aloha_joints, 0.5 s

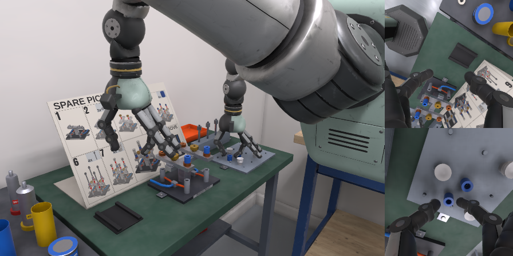R joints 105 37 -124 112 -63 2 -49, 478 -197 37, 0 0 -100, -85 -52 0, 25, tips 0 -23 144, 23 103 129, 0 20 147, -23 100 131. L joints 140 51 -129 128 -74 24 6, 423 271 223, 1 1 -100, 90 44 1, 50, tips 0 35 145, 23 -99 133, 0 -33 147, -23 -96 135. Torso joints 760. Base. Camera -47 613 463, 62 -71 -33, -75 -66 2
[2.447, 0.895, -2.247, 2.238, -1.298, 0.417, 0.105, 0.39, 0.000, 0.035, 0.145, 0.023, -0.099, 0.133, 0.000, -0.033, 0.147, -0.023, -0.096, 0.135, 1.840, 0.642, -2.162, 1.955, -1.094, 0.038, -0.858, 0.19, 0.000, -0.023, 0.144, 0.023, 0.103, 0.129, 0.000, 0.020, 0.147, -0.023, 0.100, 0.131, 0.760, 0.000, 0.000, 0.000]

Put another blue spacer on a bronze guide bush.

[2.447, 0.895, -2.246, 2.238, -1.298, 0.418, 0.105, 0.40, 0.000, 0.035, 0.145, 0.023, -0.104, 0.128, 0.000, -0.033, 0.147, -0.023, -0.100, 0.132, 1.825, 0.640, -2.166, 1.948, -1.084, 0.024, -0.861, 0.00, 0.000, -0.014, 0.143, 0.023, 0.099, 0.132, 0.000, 0.008, 0.144, -0.023, 0.101, 0.131, 0.760, 0.000, 0.000, 0.000]
